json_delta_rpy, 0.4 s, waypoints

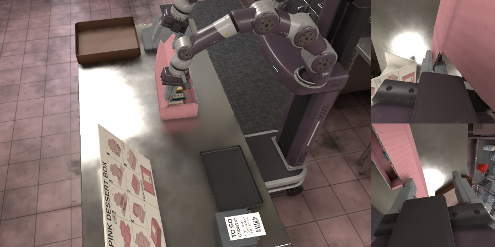R 610 -30 300, 44 -4 -89, 89 -7 45, 76. L 633 149 177, 28 -1 -96, -96 3 -28, 6. Base. Camera 791 1061 1086, -16 -63 -76, -97 23 1

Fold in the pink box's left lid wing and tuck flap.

{"right": {"position": {"x": -11.1, "y": 0.8, "z": -48.0}, "rotation": {"roll": 0.2, "pitch": 5.5, "yaw": 0.0}, "grip": 0.81}, "left": {"position": {"x": 1.8, "y": 0.0, "z": -0.2}, "rotation": {"roll": 0.0, "pitch": 0.1, "yaw": 0.1}, "grip": 0.05}, "base": {"forward": 0.3, "left": -0.6, "turn_left": 0.0}}
